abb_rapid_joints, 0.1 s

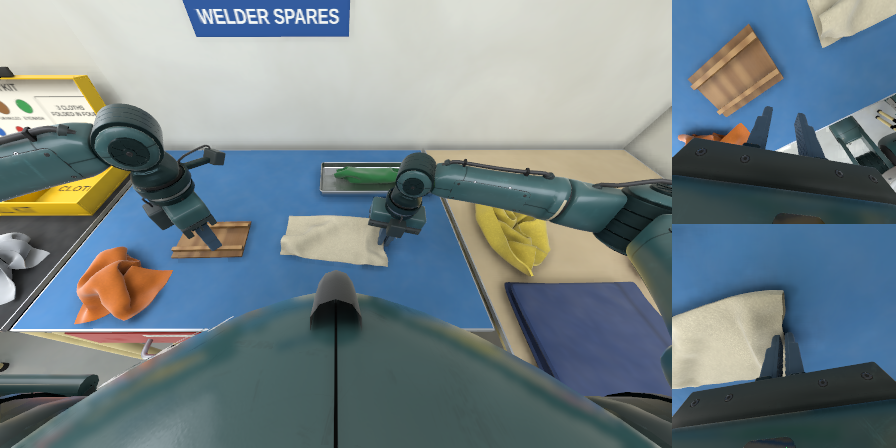R joints 71 40 -87 108 75 -80 78, 420 -120 817, 2 10 -99, -17 -98 -10, 6. L joints 86 66 -85 128 89 -91 17, 354 246 924, 1 0 -100, -71 -70 0, 32. Torso joints 357. Base. Head 0 52. Camera 104 0 1279, 62 0 -78, 0 -100 0
T_ROB_R: MoveAbsJ [71.0,39.7,-86.9,107.6,74.5,-80.0,77.6], vmax, fine, tool0;
T_ROB_R: g_MoveTo 5.5;
T_ROB_L: MoveAbsJ [85.9,65.6,-85.5,128.0,88.9,-91.2,16.9], vmax, fine, tool0;
T_ROB_L: g_MoveTo 32.3;
Set_torso [357.1];
Set_base [0.0,0.0,0.0];
Set_head [0.0,51.5];

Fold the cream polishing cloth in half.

T_ROB_R: MoveAbsJ [70.7,39.1,-87.1,107.1,74.2,-79.6,77.6], vmax, fine, tool0;
T_ROB_R: g_MoveTo 5.3;
T_ROB_L: MoveAbsJ [85.9,65.5,-85.5,127.8,88.9,-91.2,16.8], vmax, fine, tool0;
